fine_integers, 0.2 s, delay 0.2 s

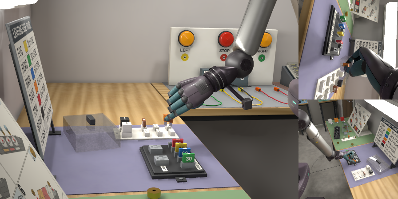R 505 247 933, 73 -19 -66, 30 95 6, 0, tips 15 36 124, 16 54 126, 7 44 65, -10 43 57, -22 42 52. Camera 407 1306 1231, 14 -96 -23, -99 -15 3
50458,24694,93260,3850,22633,-896,0,1522,3615,12406,1618,5444,12575,667,4444,6478,-995,4270,5702,-2185,4161,5188

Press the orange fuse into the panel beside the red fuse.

48670,28179,93216,-303,23025,1074,0,1597,4256,12210,1718,4805,12313,664,4440,6460,-1023,4207,5718,-2151,4163,5180
